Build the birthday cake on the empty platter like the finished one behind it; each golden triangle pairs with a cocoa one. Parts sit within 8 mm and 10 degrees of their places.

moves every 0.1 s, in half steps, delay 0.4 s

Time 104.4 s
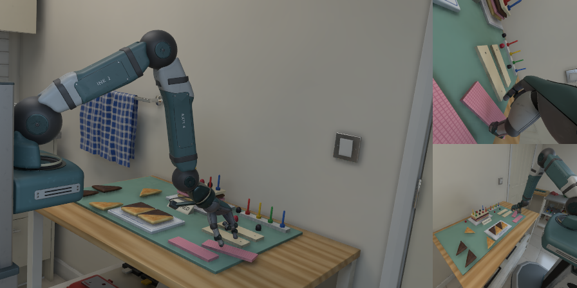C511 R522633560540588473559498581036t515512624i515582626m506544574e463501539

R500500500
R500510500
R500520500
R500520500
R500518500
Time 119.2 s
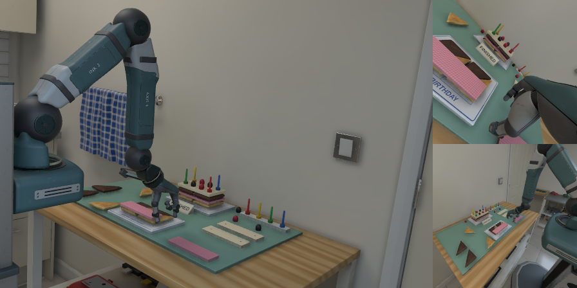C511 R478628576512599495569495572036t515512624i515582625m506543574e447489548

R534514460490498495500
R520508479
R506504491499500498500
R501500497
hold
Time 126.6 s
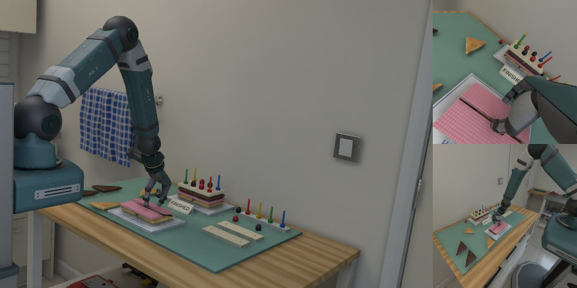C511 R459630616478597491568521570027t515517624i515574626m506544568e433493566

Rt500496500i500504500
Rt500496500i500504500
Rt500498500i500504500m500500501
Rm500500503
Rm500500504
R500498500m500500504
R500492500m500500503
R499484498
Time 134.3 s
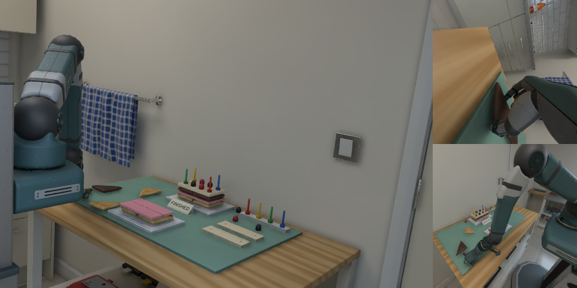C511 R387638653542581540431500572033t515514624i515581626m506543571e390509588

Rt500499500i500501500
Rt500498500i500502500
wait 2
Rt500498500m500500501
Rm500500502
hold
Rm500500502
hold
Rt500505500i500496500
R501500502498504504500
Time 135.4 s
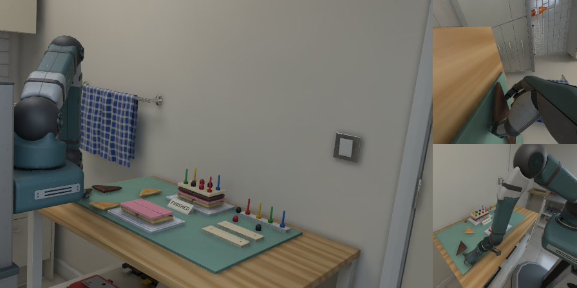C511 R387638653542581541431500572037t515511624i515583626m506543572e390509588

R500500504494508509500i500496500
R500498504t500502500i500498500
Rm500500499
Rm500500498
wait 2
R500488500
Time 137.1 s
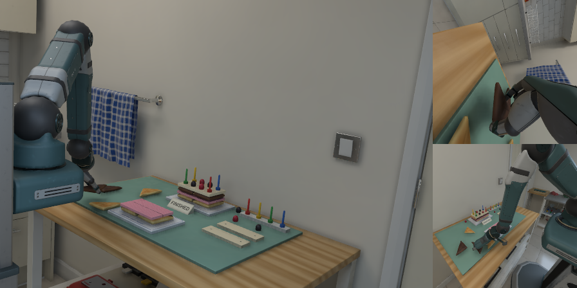C511 R406628639545584531444499583034t515513624i515581626m506543571e400496580

R593486434499524498500i500498500
R592486432499526498500t501502500
R593486434499528498500
R593488434499528498500
R591490435499528498500
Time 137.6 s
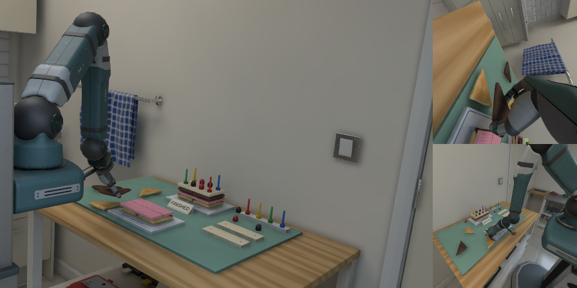C511 R429624621551584521463500593034t515513624i515581626m506543571e413490573

R583494437499526498500t500502500
R576496444501524497500
R560500456500520500500
R544504468500514500500t499502500
R526502484
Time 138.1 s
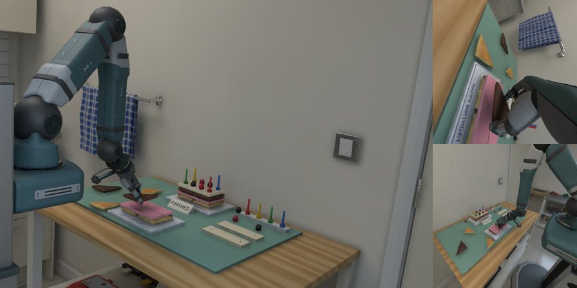C511 R452621603555583507488500599033t516514624i515581626m506543571e426487564

R510500494499502498500
hold
hold
R500512500500494493500
R497524499501490486500
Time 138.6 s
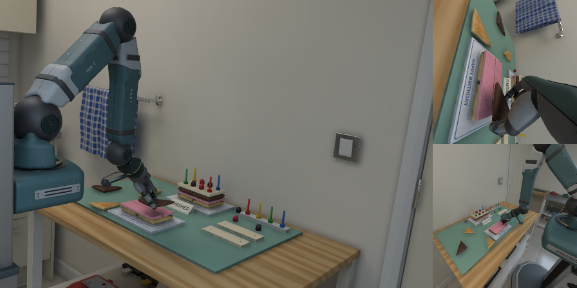C511 R462621596556583501499500600033t515514625i515581626m506543571e432487561

R497526499501492490500
R500522500
R500516500
R500512500
R500508500i500498500
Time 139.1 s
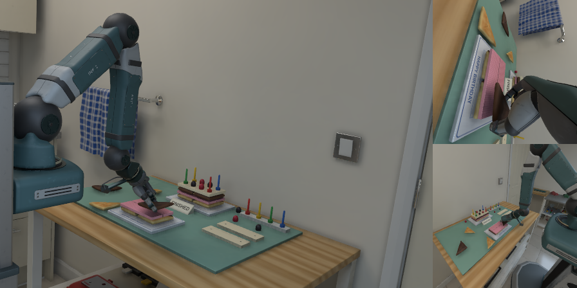C511 R462625596561579504494500600033t515514625i515581626m506543571e435492565

R500504500
hold
hold
hold
Rt500501500i500499500
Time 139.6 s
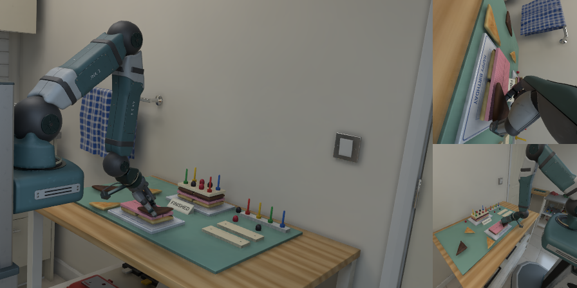C511 R462628596561579504494500600033t515514625i515580626m506543571e436496567

Rt500499500i500501500
Rt500496500i500504500
Rt500495500i500505500
Ri500503500
Rm500500502
hold
Rm500500502
R500494500
R500486500m500500501
R500478500
R501474497
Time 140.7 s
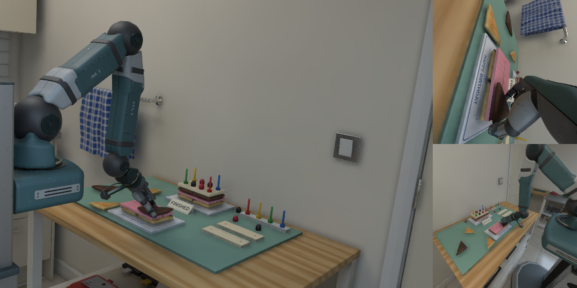C511 R462628596561579504494500600040t515509625i515585626m506543573e436496567

R501478497
R500484500
hold
hold
hold
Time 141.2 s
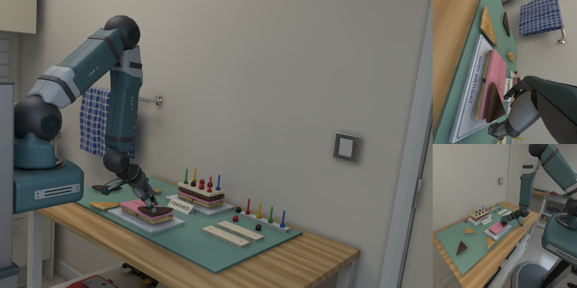C511 R462624596561579504494500600040t515509625i515585626m506543574e434491564

R499488514502500503500
R497480533504502507500
R493482558510504513500
R491490581513506518500
R490498598515508521500
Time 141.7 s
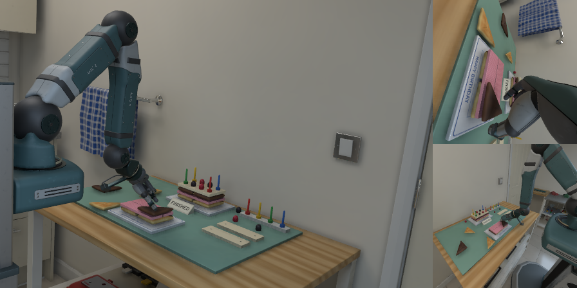C511 R462622596561579504494500600040t515509625i515585626m506543574e432489562

R486502607516508523500
R485508613517510525500
R483510614517512527500
R484514611517512527500
R484516611516512526500
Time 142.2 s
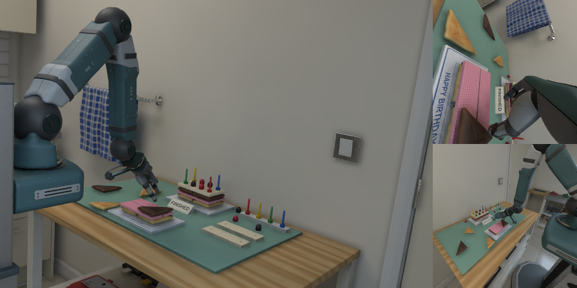C511 R460619614550586509499490599040t515509625i515585626m506543574e428488564

R484518611516512526500
R485520610516514526500
R487520602513514525500
R489520589511512521500
R490520567510508517500
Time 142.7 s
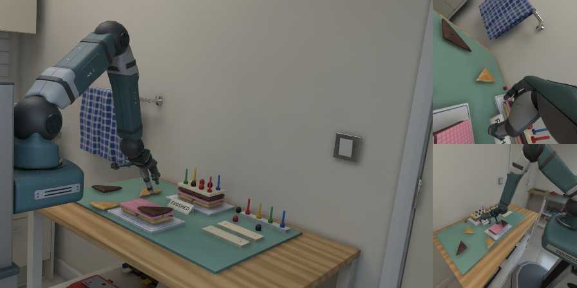C511 R455623647528594519516476596040t515509625i515585626m506543574e425500577

R492518545507506512500
R496510524
hold
hold
hold
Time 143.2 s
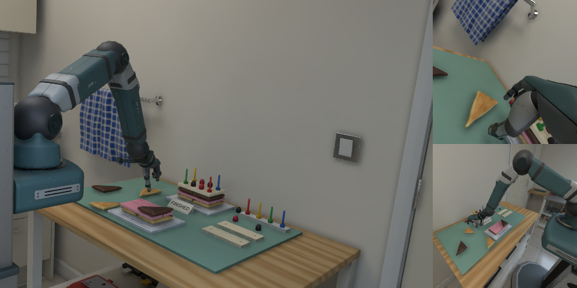C511 R452628670512596525530472591040t515509625i515585626m506543574e424511584

R500512500
R498524501
R498528501
R500524500
R502516499
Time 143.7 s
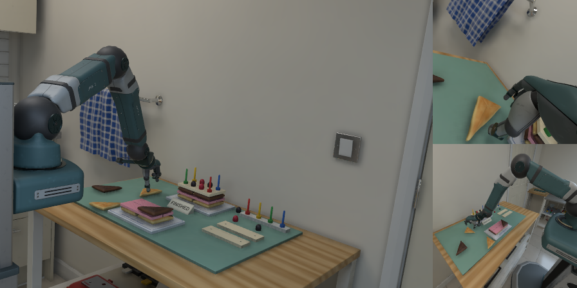C511 R451629673510596527532472590040t515509625i515585626m506543574e424513586

R500508500
R493502504
R486500508500498500500
R480500510500496500500
R476500510500496500500
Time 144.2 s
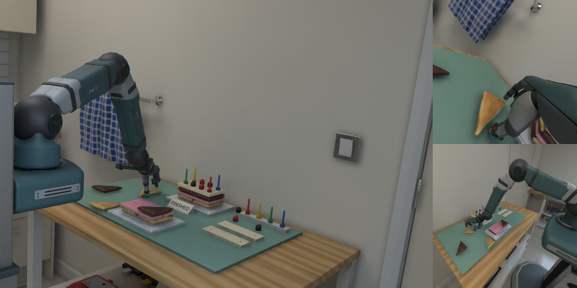C511 R451635673510596527532472590040t515509625i515585626m506543574e424518588

R474500511500496500500
R477500512500496500500
R483500510
R489500509500498500500
R496496505t501500500
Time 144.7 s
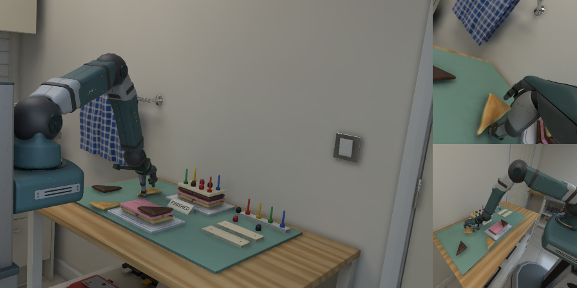C511 R446635675509596527529472591040t515509625i515585626m506543574e422519589

R502490499
R502482496
R502474499
R502474499
R501480497
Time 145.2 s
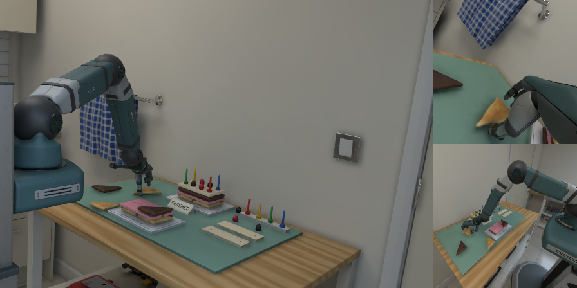C511 R443635677508596527527472592040t515509625i515585626m506543574e421519589

R500488500
hold
hold
hold
R501500502497494495500t500497500i500503500
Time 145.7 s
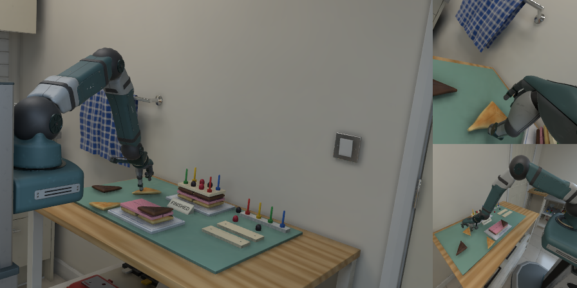C511 R444630677509596527527472592040t515509625i515585626m506543574e420514587

R499500503492488486500
R499504506487480480500t500498500
R497506507483474473500
R495506508478468469500
R496506509477464467500
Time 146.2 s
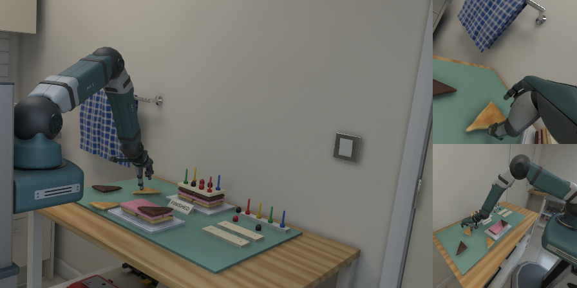C511 R444629677512596525522473594043t515507625i515587626m506543574e420514587

R496508509478464469500
R497506507482468474500
R499504506487476480500
R499504503491482485500
R498502501495490491500
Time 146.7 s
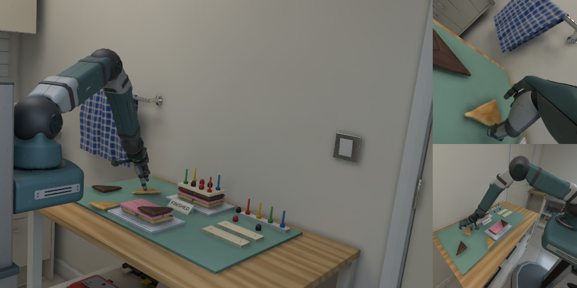C511 R444631679531594515491488599044t515506625i515588626m506543574e419515588

hold
R500500500
hold
R500502500
R500512500
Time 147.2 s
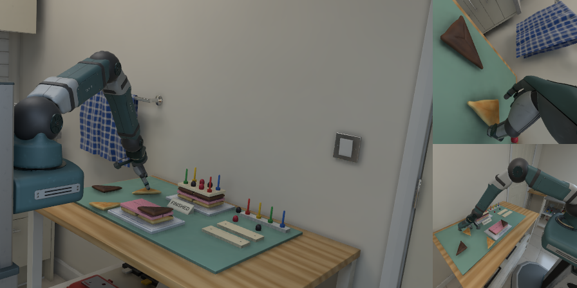C511 R444632680543590513473500596044t515506625i515588626m506543574e418517589

R500522500
R500526500
R499522498
R499516498
R500510500
hold
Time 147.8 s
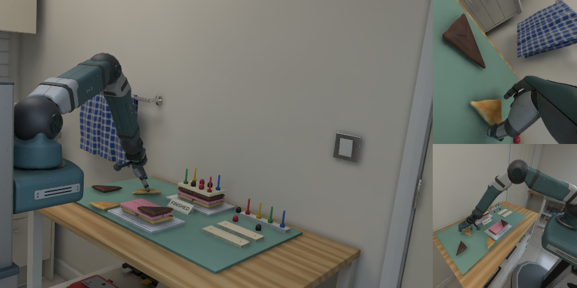C511 R444635680543590513473499596044t515506625i515588626m506543574e418520590

hold
hold
Rt500504500i500497500
hold
Rt500504500
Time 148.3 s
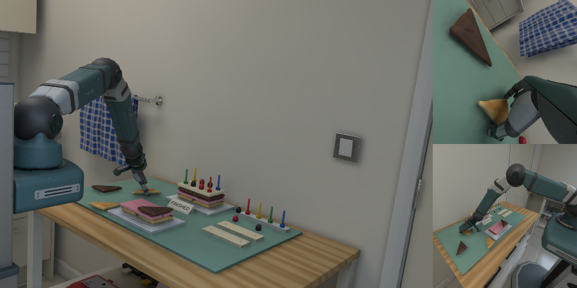C511 R444638680543590513473499596044t515506625i515588626m506543574e418522591

Rt500503500i500497500
Rt500503500
Rt500503500i500497500
Rt500503500i500497500
Rt500503500i500496500
Rt500499500i500500499
Rt500501500i500499500m500500499
Rt500502500i500498500m500500498
hold
Rm500500498
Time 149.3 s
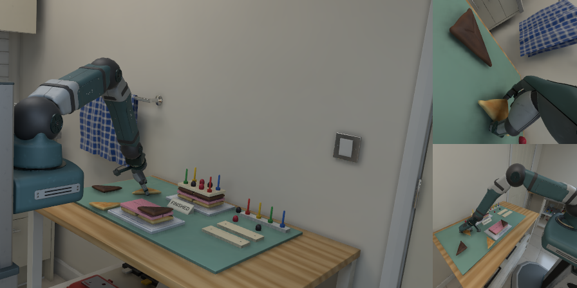C511 R444638680543590513473499596035t515512625i515581626m506543574e418522591

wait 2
R500488500
R501474494
R508466471500502500500
R517464443500504500500
R524466420500508500500
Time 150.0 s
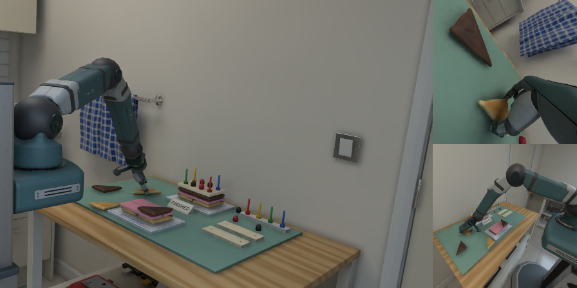C511 R444638680543590513473499596035t515513625i515581626m506543571e418522591

R528472408500508500500
R529478402499510498500
R530480400497510499500t500502500
R529480398497512499500
R532480398500512500500
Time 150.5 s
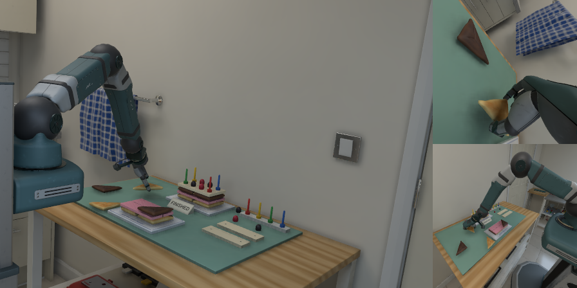C511 R447630669543589512476499597034t515513625i515581626m506543571e419510586

R533482400499514498500
R531484401499514498500i500498500
R530488407499514498500
R527490418499512498500
R521496435499510498500
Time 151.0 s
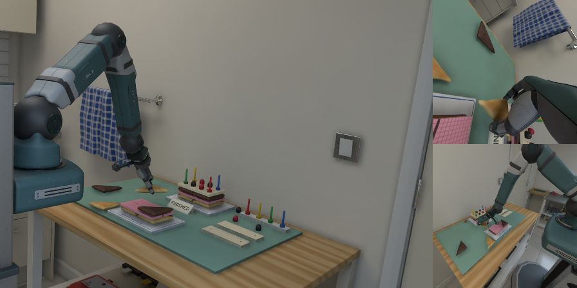C511 R455624639545589507487499599034t515513625i515581626m506543571e424494572

R516500453498508501500
R510500475
Rt500502500
hold
R503500501500500500500
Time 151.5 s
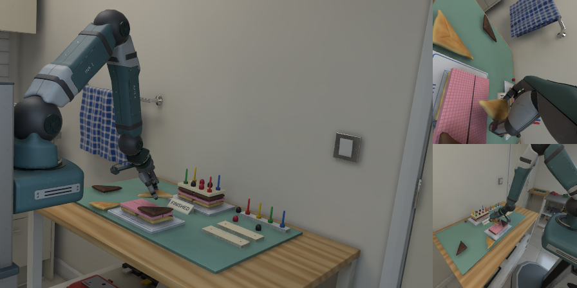C511 R460621618546589502497499600034t515513625i515581626m506543571e428488565

hold
hold
R500512500499498498500
R497522499501498497500
R497524499501498497500
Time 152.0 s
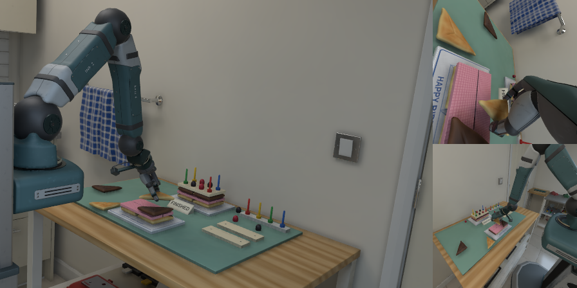C511 R462621616546589501499500600034t515513625i515581626m506543571e428488564

R500522500
R500516500
R500512500
R500508500
R500504500
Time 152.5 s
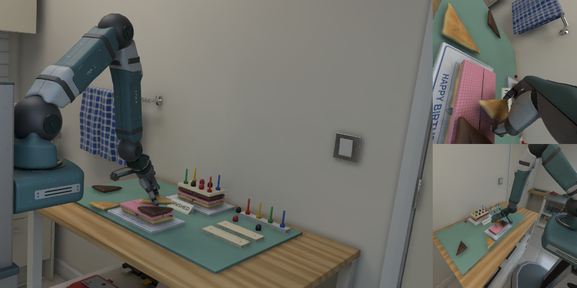C511 R461625616547588501497500600034t515513625i515580626m506543571e430491567

R500502500
hold
hold
hold
Rt500501500i500499500
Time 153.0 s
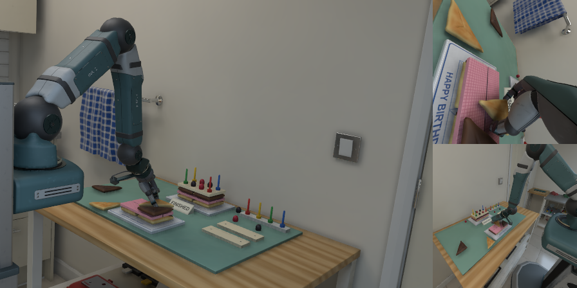C511 R462628616547588502497500600034t515513625i515580626m506543571e431494569

Rt500499500i500501500
Rt500496500i500504500
Rt500496500i500504500
hold
R500500500498498501500m500500502
R502496503489492497500t500499500
R505492504479484496500m500500502
R507490503475480497500m500500502
R507490503475480497500
R505490504476480499500
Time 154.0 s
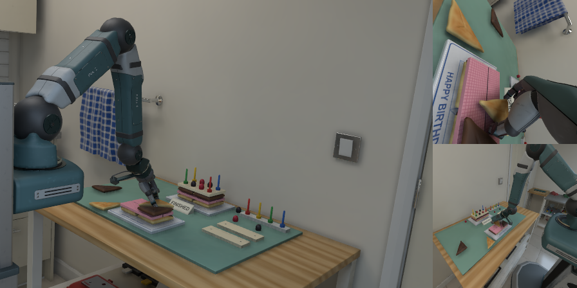C511 R461628616547588500496502600039t515509625i515584626m506543572e431494569

R505492504478482499500
R504496495486490499500
R502498485496498500500
R500500481500502500500
R501500483
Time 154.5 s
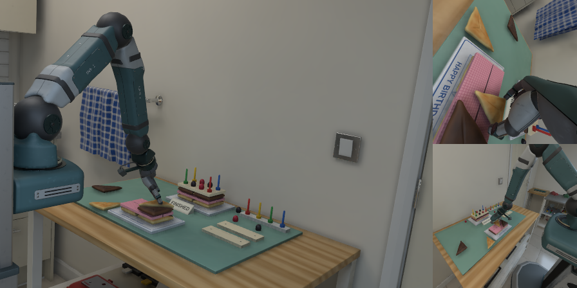C511 R463625617552585489477526594040t515509625i515584626m506543574e429490566

R501500486500502500500
R502500487
R500500488500502500500
R499498491
R500492496
